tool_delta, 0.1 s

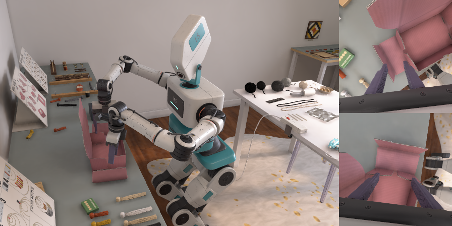R -311 818 1364, -1 100 -1, 96 1 28, 95. L -223 785 1075, -15 98 14, 10 -12 99, 48. Base. Camera 907, 2 46 89, 100 -4 0

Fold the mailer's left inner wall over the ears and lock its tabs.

R502499513496500500501 L507464513503502468493 B500500500
